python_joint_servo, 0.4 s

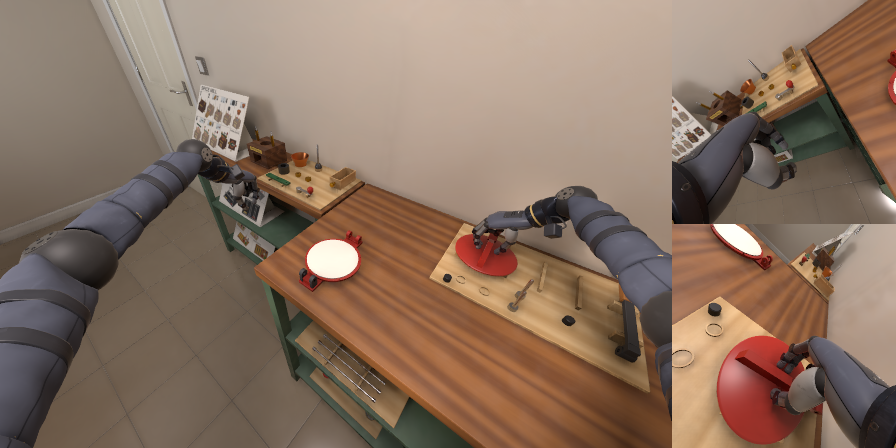R joints 67 47 -58 41 103 -72 -68, 646 -441 44, 0 -1 -100, 62 78 -1, 32, tips 15 24 124, 24 70 125, 6 70 125, -10 40 66, -21 39 59. L joints 80 28 -69 42 82 -59 -17, 760 263 116, 0 0 -100, -90 44 0, 13, tips 15 -27 124, 15 -66 125, 6 -44 74, -10 -40 66, -22 -39 60. Torso joints 701. Base. Head 0 40. Camera 135 0 562, 76 0 -65, 0 -100 0
right.servo_j([1.170, 0.826, -1.013, 0.713, 1.791, -1.248, -1.190])
right.gripper.move(0.032)
right.move_thumb(0.015, 0.024, 0.124)
right.move_index(0.024, 0.070, 0.125)
right.move_middle(0.006, 0.070, 0.125)
right.move_ring(-0.010, 0.040, 0.066)
right.move_little(-0.021, 0.039, 0.059)
left.servo_j([1.393, 0.495, -1.199, 0.735, 1.434, -1.022, -0.305])
left.gripper.move(0.013)
left.move_thumb(0.015, -0.027, 0.124)
left.move_index(0.015, -0.066, 0.125)
left.move_middle(0.006, -0.044, 0.074)
left.move_ring(-0.010, -0.040, 0.066)
left.move_little(-0.022, -0.039, 0.060)
torso.move(0.701)
base.move(0.000, 0.000, 0.000)
head.move(0.000, 0.701)

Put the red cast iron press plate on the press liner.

right.servo_j([1.168, 0.830, -1.013, 0.723, 1.791, -1.247, -1.184])
right.gripper.move(0.026)
right.move_thumb(0.015, 0.029, 0.124)
right.move_index(0.024, 0.065, 0.125)
right.move_middle(0.006, 0.065, 0.125)
right.move_ring(-0.010, 0.041, 0.066)
left.move_thumb(0.014, -0.027, 0.124)
left.move_ring(-0.010, -0.040, 0.067)
left.move_little(-0.021, -0.039, 0.060)
head.move(-0.002, 0.702)
